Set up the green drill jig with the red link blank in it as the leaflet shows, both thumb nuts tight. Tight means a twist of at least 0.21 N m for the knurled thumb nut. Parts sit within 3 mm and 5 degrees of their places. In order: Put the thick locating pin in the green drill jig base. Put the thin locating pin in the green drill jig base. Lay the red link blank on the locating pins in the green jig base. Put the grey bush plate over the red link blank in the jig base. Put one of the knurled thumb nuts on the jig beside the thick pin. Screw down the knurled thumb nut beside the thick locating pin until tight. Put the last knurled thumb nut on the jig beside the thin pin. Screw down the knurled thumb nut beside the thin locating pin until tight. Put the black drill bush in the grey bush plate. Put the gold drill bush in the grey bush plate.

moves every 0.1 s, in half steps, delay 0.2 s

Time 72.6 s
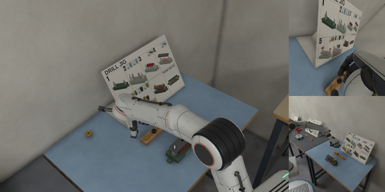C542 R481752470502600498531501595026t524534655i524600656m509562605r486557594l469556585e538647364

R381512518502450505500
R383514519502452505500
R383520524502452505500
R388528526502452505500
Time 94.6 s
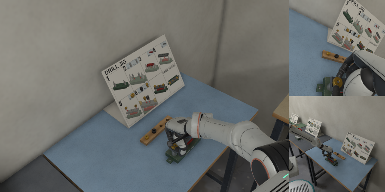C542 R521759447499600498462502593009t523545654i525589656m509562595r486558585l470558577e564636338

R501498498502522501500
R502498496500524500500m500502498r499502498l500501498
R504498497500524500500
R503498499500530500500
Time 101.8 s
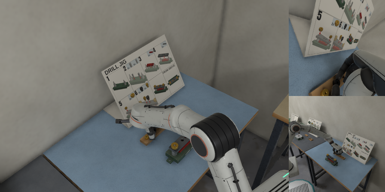C542 R501771480516599500522496598005t524547654i525585656m509562603r486557592l470556583e537653373

R518432487512480499500i501492497m500500495r500500496l501501496
R531432480518466500500t501505498i501495498r500501496
R540446476518458500500t501504498i501496498m500500496r500501496l500501497
R544464473514454499500t501505498i501495498m500500496r499501496l500501497
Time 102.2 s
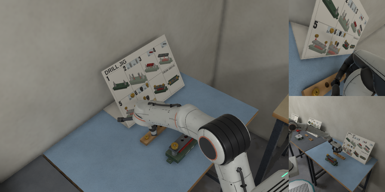C542 R503760479516598508511491599004t524547654i525584656m509561597r486557587l470557578e541648367

R548478474513452498500t501507497i501494497m500500496r499501496l500501497
R548482474509454500500t500508497i501493496m500501496r499501497l500501497
R542488477503462499500i501492496r500502497
R534492482500472500500t501509497m500502498l500501498
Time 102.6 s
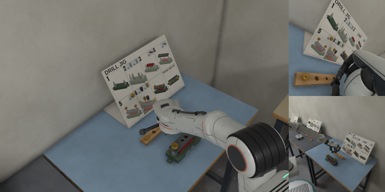C542 R513752474512596524476480595005t525547654i526584656m509561592r486558582l470558574e554639352

R529494488500476500500r500502499l500501499
R529496488500474500500r499502499
R538496484496466498500
R548500478491458495500
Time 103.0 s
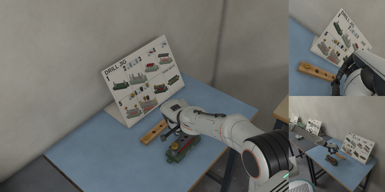C542 R519750471506596527454478586005t524547654i525584656m509563589r486560580l469559572e561637345

R555504473487452491500
R553506476483454489500
R542512484482462488500
R533520488482468488500
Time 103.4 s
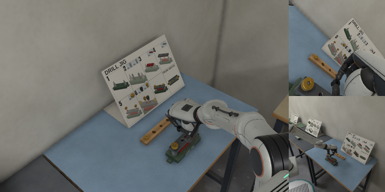C542 R528750466503597524428485568005t524547654i525584656m509563589r485561579l469560572e564637344

R520516492489480492500
hold
Rt500507497i501493497m500501499
Rt501504498i501496498
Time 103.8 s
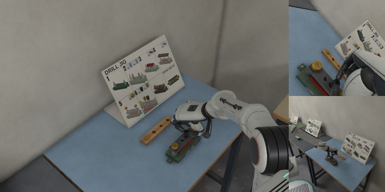C542 R534753463505599515415497553005t524547654i525584656m509563589r485561579l469560572e565638351

Rt500503499i500497499
R500498500
R500502500501500503500
R500508500502500508500m500500501
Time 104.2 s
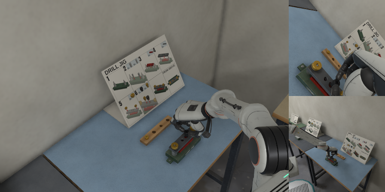C542 R534753464506599515416497553007t524546654i525584656m509564589r485561579l469560572e565638351

R503512499502500508500
R503512499
R500514500
R500518500
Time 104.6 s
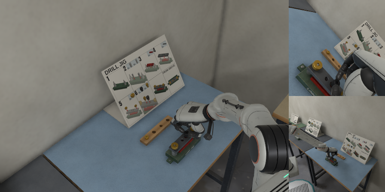C542 R534755464502599516416493553007t524546654i525584657m509564589r485561579l469560572e566638352

R501518498
hold
hold
hold
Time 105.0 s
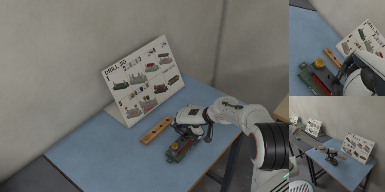C542 R534759464501599516416493553007t524546654i525584656m509564589r485561579l469560572e566639355

R501498498t500501500i500499500
Rt500499500i500501500
Ri500501500
Rt500498500i500502500
Rt500497500i500502500
Rt500494500i499506500m500499502r500499501l500499501
Ri499507499m500499507r500498506l501498505
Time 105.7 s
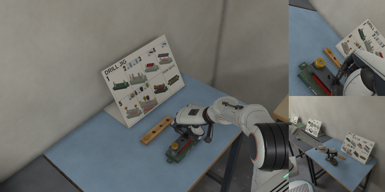C542 R534759464502599516416493553009t524545654i525587657m509564589r485561579l469560572e566639354

Rt500495501i499505499m500497511r500498505l501498504
Ri500502500m500498511r500498509l501498508
R493486501500496500500m500499508r500500506l500499505
R476458503500490500500r500500505l500500504
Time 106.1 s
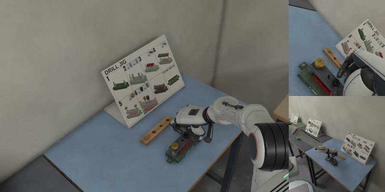C542 R534759464502599516416493553017t524539654i524593656m509562598r486559585l469557576e566639354

R450446509501480498500t500502500i500499500m500501503r500500503l501500502
R417462515501468498500l501500502
R398488518499458497500r500499502l501500502
R391504521499454497500t500501500r500499502l500500502
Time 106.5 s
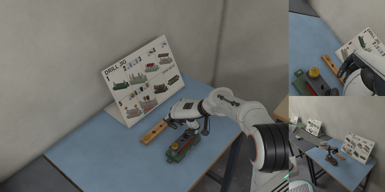C542 R526750466501599517410493543018t524538655i524593656m509562605r486558591l469557582e565639354

R394518520499456497500l501499501
R397534520500458500500l501499501
R415548516500464500500
R442564510499476502500
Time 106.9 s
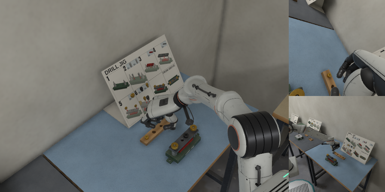C542 R503753470499599515401497512016t524540655i524593656m509562605r486557593l470556584e558645368

R470556505501488503500
R490528502
hold
R503498499501500503500
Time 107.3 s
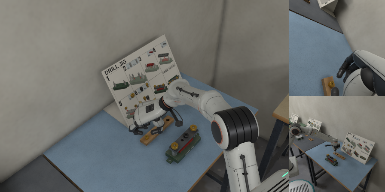C542 R491764472497599514400498496016t524540655i524593656m509562605r486557593l470556584e552653381

hold
hold
R501516498t500505500i500495500
R503532499
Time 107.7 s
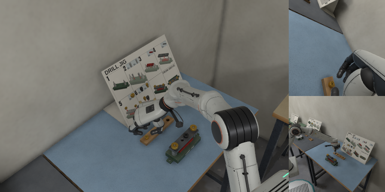C542 R491764473496599515400497496016t524540655i524593656m509562605r486557593l470556584e552654381

R504532497i500495500
R503520499t500502500i500495500
R501510498t500502500i500495500
Rt500502500i500495500
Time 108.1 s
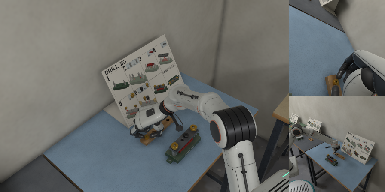C542 R491770473496599515400497496009t524545655i525588657m509562605r486557593l470556584e551655383

Rt500503500i500495500
Rt500504500i500500501
Rt501500500i500501500
Rt501502499i501497499m500500499r500500499
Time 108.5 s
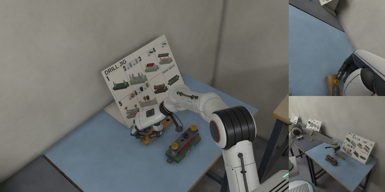C542 R491771473496599515400496496004t524547655i525584657m509562605r486557593l470556584e551655383

R502498496t501505497i501493497m500499495r500500496l500500497
R502474496t501508496i502490496l501500496
R509444496500502500500m500500495r500500496l501501496
R537418486502516501500t501509496i502491496m500500495r500500496l501501496
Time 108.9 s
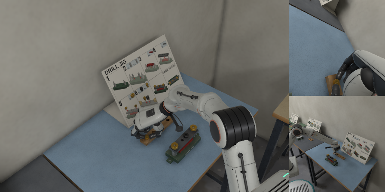C542 R491770473496599515400497496003t525548654i526583656m509562602r486557591l470556583e551655383

R566416474500530500500t501508497i501491496r500501496
R590430467500540500500m500500496r500501496l500501497
R604458463498546499500m500500496r500501496l500501497
R612480460498550499500
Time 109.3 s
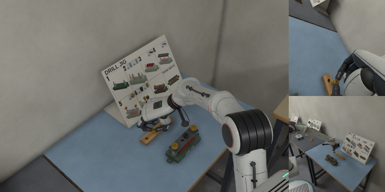C542 R501754469498599516401496512001t525549654i526582656m509562597r486557586l470557578e556647372

R608492463499548497500m500500496r500501496l500501497
R584510470499538497500
R557522478499526497500m500501497r499501497l500501498
R529518488499514497500m500502498r499502498l500501498
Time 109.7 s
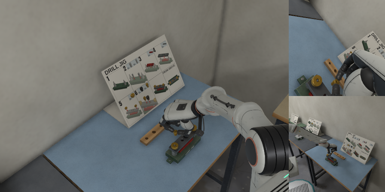C542 R525750461503599516411495546002t525549654i526582656m509562592r486558582l469558574e564638352

hold
hold
hold
hold
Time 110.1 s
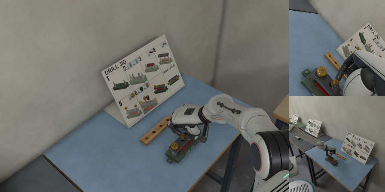C542 R530753459504599515416496554003t525549654i526582656m509564589r485560580l469559572e565637347

R501506503493500501500
R502514505489500503500
R503516504491500504500
R502514501
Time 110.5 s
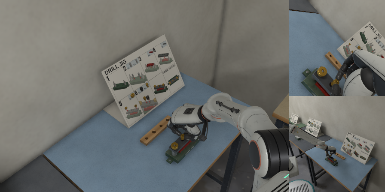C542 R530754459504599512416497554003t525549654i526582656m509564589r485560579l469559572e565637348

R500516500
R501518498
R501512498502500501500
hold
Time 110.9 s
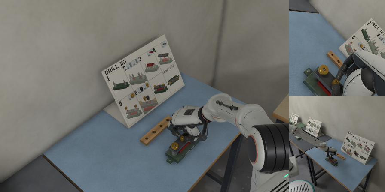C542 R530758459503600509416498554003t525549654i526582656m509564589r485560579l469559572e565639353

hold
R501500498t500506498i501494497r500501500
R501498498t500502499i500498499
Rt500499500i500501500r500499500
